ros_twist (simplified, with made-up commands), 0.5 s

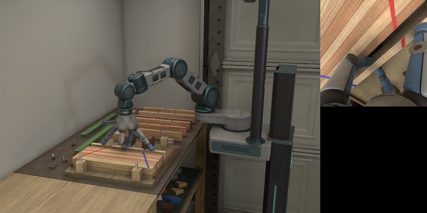R 465 447 69, 0 0 -100, 8 -100 0, 13, tips 0 -15 156, 118 0 143, 0 17 157, -118 0 143. Base. Camera -253 1741 679, 38 -88 -27, -92 -39 -1

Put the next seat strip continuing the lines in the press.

twist: {linear: {x: 0.001, y: 0.000, z: 0.012}, angular: {x: 0.00, y: 0.00, z: 0.00}}
gripper: {position: 0.017}
thumb: {thumb_x: 0.000, thumb_y: -0.008, thumb_z: 0.000}
index: {index_x: -0.002, index_y: 0.000, index_z: 0.000}
middle: {middle_x: 0.000, middle_y: 0.002, middle_z: 0.000}
ring: {ring_x: 0.003, ring_y: 0.000, ring_z: 0.001}
cmd_vel: {linear: {x: 0.000, y: 0.000}, angular: {z: 0.000}}
